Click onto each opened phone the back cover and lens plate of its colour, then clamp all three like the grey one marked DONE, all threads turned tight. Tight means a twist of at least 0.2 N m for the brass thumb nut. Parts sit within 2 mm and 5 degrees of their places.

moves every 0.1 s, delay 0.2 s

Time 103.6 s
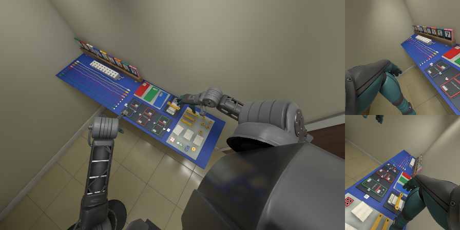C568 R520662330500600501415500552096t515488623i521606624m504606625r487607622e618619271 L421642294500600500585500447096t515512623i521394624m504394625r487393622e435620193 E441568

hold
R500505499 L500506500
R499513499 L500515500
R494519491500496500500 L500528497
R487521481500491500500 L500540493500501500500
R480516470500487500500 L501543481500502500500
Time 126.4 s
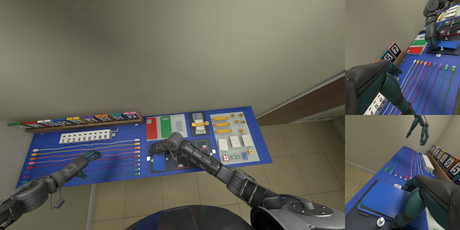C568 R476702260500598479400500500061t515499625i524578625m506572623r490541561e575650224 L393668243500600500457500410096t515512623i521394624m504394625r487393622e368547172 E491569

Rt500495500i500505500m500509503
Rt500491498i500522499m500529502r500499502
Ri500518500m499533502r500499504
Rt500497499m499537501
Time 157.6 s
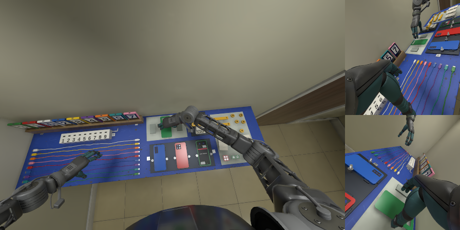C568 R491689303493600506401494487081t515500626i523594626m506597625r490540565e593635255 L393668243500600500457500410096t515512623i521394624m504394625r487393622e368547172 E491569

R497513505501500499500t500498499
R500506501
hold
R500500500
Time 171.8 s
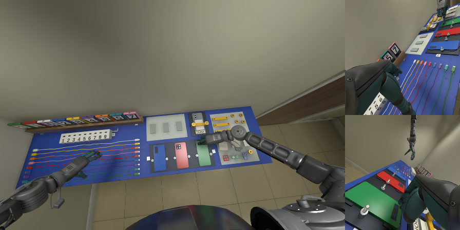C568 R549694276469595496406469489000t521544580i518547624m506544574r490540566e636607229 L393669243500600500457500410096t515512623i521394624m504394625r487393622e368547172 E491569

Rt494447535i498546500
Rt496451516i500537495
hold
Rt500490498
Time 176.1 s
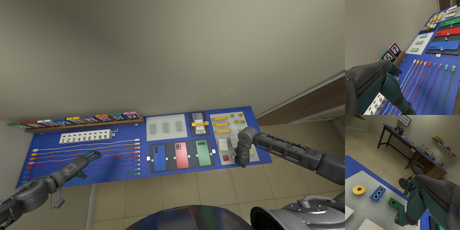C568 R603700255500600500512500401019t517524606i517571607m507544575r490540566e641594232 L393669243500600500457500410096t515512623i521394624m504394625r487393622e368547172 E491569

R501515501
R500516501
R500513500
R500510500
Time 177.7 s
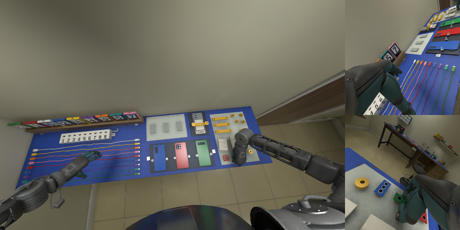C568 R603708256500600501512501401010t518529606i518563608m507544575r490540566e639601231 L393669243500600500457500410096t515512623i521394624m504394625r487393622e368547172 E491569

Ri501496498
Rt500503499i501496498m500500497r500500497
Ri500496499m500500497r500500497
Rm500500497
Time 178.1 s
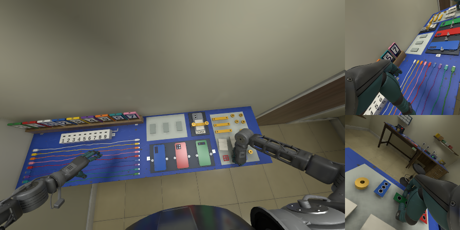C568 R603708256500600501512501401009t518530606i518562607m507544572r490540564e639601231 L393669243500600500457500410096t515512623i521394624m504394625r487393622e368547172 E491569

R500500500m500500497r500500497
R500495500m500500497r500501497
R499489500
R499481500m500500497r500501498
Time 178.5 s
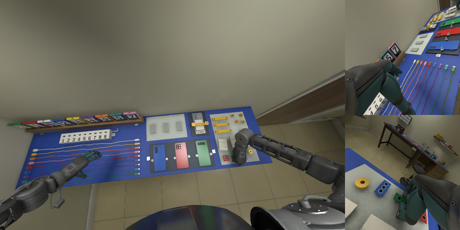C568 R604708256500600501512501401007t518531606i518562608m507544569r490540561e639600231 L393669243500600500457500410096t515512623i521394624m504394625r487393622e368547172 E491569

R498474501
R495465502
R490460504
R478468509
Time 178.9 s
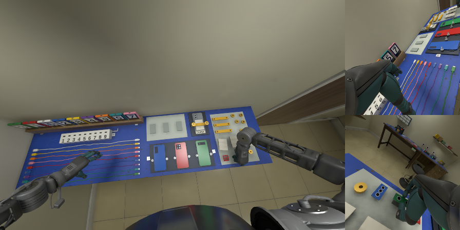C568 R603700256500600501512501401007t518531606i518562608m507544565r490541558e641594232 L393669243501600500457500410096t515512623i521394624m504394625r487393622e368547172 E491569

R466481514
R455492517
R451498519
R449501520
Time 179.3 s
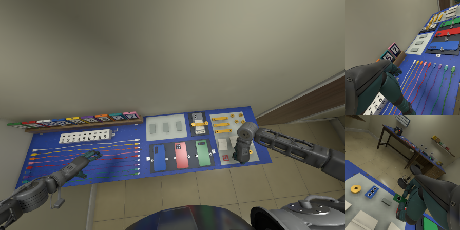C568 R594687259500600501512501401007t518531606i518562608m507544565r490541558e641592233 L393669243501600500457500410096t515512623i521394624m504394625r487393622e368547172 E491569

R449501520500499500500
R450500520e467539522
R451501519e468527530
R454504518e469517535
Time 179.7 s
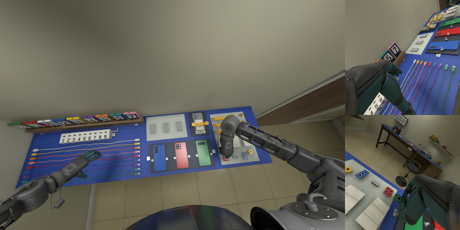C568 R573687267500600501512501401007t518531606i518562608m507544565r490541558e631612238 L393669243500600500457500410096t515512623i521394624m504394625r487393622e368547172 E491569

R459509517e469516529
R470522512500500500500e472517517
R482532506
R492530502t499501499i501495498m500501499r500501500
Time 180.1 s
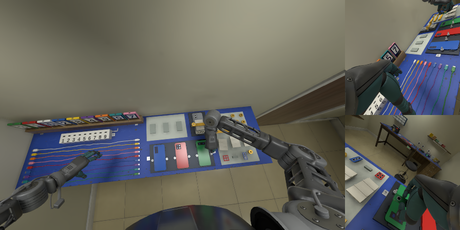C568 R554689275500600501513501401007t518531606i518562608m507544565r490541558e617621251 L393668243500600500457500410096t515512623i521394624m504394625r487393622e368547172 E491569

R497521501
R499511501
hold
hold
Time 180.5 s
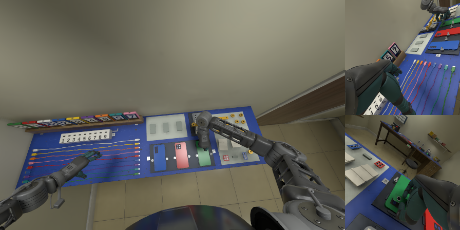C568 R549700277500600500513500401008t517531606i518562608m507545564r490542558e610627253 L393668243500600500457500410096t515512623i521394624m504394625r487393622e368547172 E491569

hold
hold
R500506499
R500512499
R499512499
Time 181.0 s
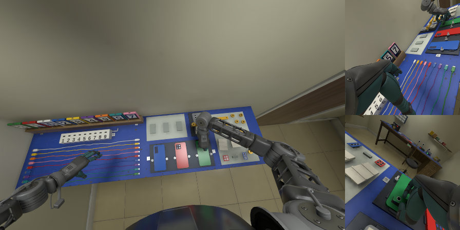C568 R549701277500600500513500401008t517530606i518562608m507545564r490542558e610627253 L393668243500600500457500410096t515512623i521394624m504394625r487393622e368547172 E491569

R499509500500499500500i500496498
Rt500501500i500499500
R500502500t500499500i500501500
Rt500496501i500503500
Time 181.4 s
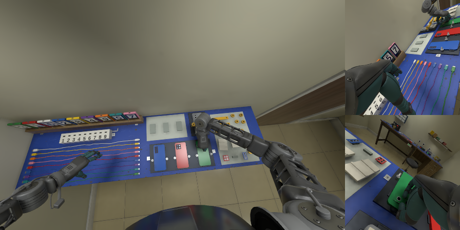C568 R549705277500600500513500401008t517530607i518562608m507545564r490542558e608628252 L393668243500600500457500410096t515512623i521394624m504394625r487393622e368547172 E491569

Rt499494500i499505500
Rt499492500i499509500m500499505r500499504
Ri499509500m500499507r500499505
Rt500497500i499507500m500499507r500498506
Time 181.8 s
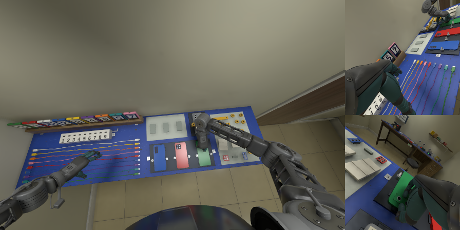C568 R549706277500600500513500401012t517527607i518564608m507545564r490542558e608628252 L393668243500600500457500410096t515512623i521394624m504394625r487393622e368547172 E491569

R500500500t500501500i499504500m499500505r500499505
R500496500m499500504
R500493500t500501500
R500494500t500502499i500497499m501500500r500500499
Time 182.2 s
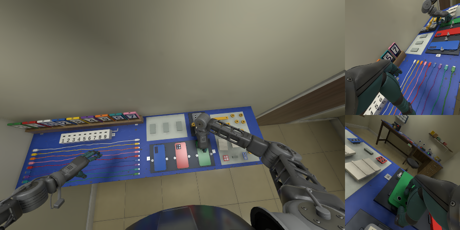C568 R549706277500600500513500401021t517522607i517573607m507543572r490540564e608628252 L393668243501600500457500410096t515512623i521394624m504394625r487393622e368547172 E491569

Rt501503499i501495499m501500497r500500497
Rt500500499i500499500m500500501r500500501
Rt500502500i500499500m499500500r500500501
Rt500499501i500500501m500500502r500500502
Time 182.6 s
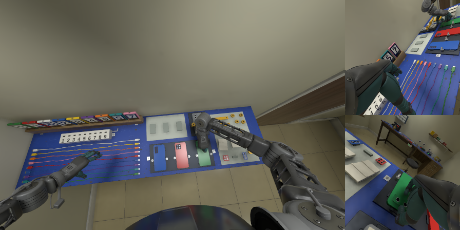C568 R549704277500600500513500401018t517524606i517571607m507544573r490540564e609628252 L393668243501600500457500410096t515512623i521394624m504394625r487393622e368547172 E491569

R500501501500501500500t500502500i500496500m500500499r500500499
R500501502499502500500t500503501i500496501m500500501r500500501
R500500502499502500500t501509500i501493500
Rt501508497i501493497m500500499r500500499
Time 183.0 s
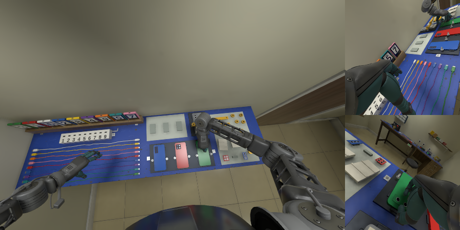C568 R549704277500600500512500401016t517525606i517569607m506543573r490540565e609628252 L393668243500600500457500410096t515512623i521394624m504394625r487393622e368547172 E491569

Rt500501500i500496500m500500501r500500501
Rt500502501i500496501
Rt500499502m500500501r500500501
Rt500502500i500496500
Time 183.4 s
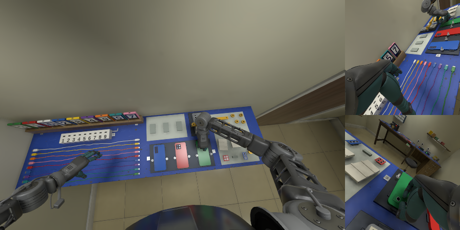C568 R549704277500600500511499401006t517532605i518563607m506543574r490540566e609628253 L393668243500600500457500410096t515512623i521394624m504394625r487393622e368547172 E491569

Rt500503500
Rt501508496i502491496m500500498r500500498
Rt500502500i500499500m500501500r500499500
R500501500t500504497i501495497m500500499r500500499
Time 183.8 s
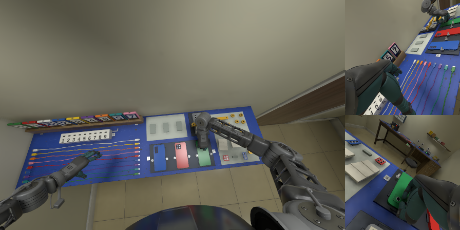C568 R549704277500600500511499401002t518534607i518559608m506543574r490540566e609628253 L393668243500600500457500410096t515512623i521394624m504394625r487393622e368547172 E491569

R500504500t499497502i499504502m500500501r500500501
R500507499m500500501
R500508499
R500510500
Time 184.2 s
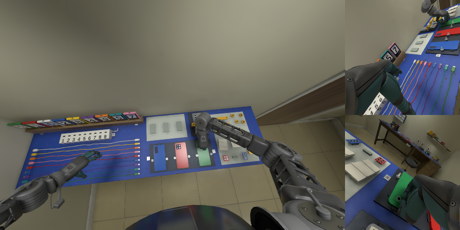C568 R549705277500600499511499401000t518537605i519556606m506543573r490540566e608628253 L393668243500600500457500410096t515512623i521394624m504394625r487393622e368547172 E491569

R500513499
R500514499i499502503
Ri499503503
Rt500499502i499502503
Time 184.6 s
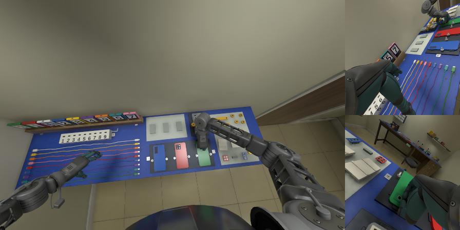C568 R549706277500600499511499401000t517537604i519558605m506544574r490540566e607629252 L393669243501600500457501410096t515512623i521394624m504394625r487393622e368547172 E491569

R500508498t500496503i499504504
R500503498t500492504i499508504
R500496498t500489504i498511504
R500489499t500490502i498511503
R501486500t500491501i499508501
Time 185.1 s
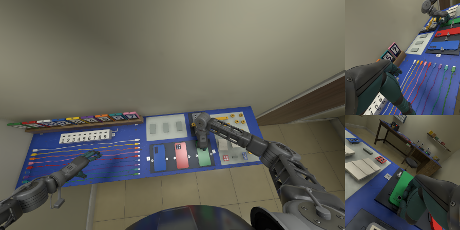C568 R549706277500600499511499401003t517534605i519561606m506544574r490540566e608629253 L393669243500600500457500410096t515512623i521394624m504394625r487393622e368547172 E491569

R500488501t500496500i500502500
R500494500
hold
Ri500499500
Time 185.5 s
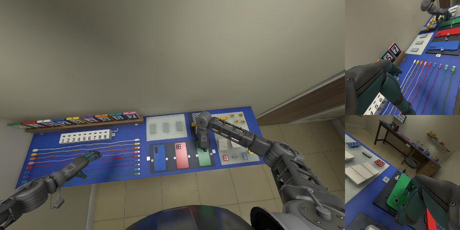C568 R549701277500600500511500401018t517524607i517571608m506544574r490540566e609627253 L393668243501600500457500410096t515512623i521394624m504394625r487393622e368547172 E491569

hold
R500498500
R501492499500501500500
R503483499500503500500
R506473497500507500500
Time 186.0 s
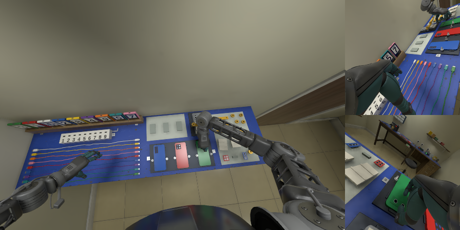C568 R549700277500600500511499401018t517524607i517570608m506544574r490540566e610627253 L393668243500600500457500410096t515512623i521394624m504394625r487393622e368547172 E491569

R509467495500510500500t499495500i499506500
R512476493500513500500t498493500i499508500
R514489491500516500500
R515497490500518500500
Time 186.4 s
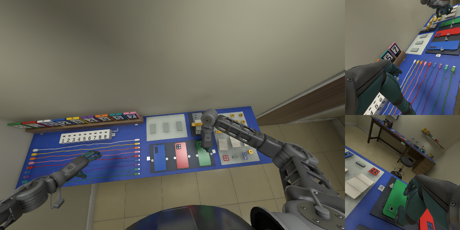C568 R552689276500600500500500400022t517522607i517572608m506544574r490540566e616623251 L393668243501600500457500410096t515512623i521394624m504394625r487393622e368547172 E491569

R516500491500519500500t500498500
R516500491500519500500
R516500490499518500500
R516500490500518500500
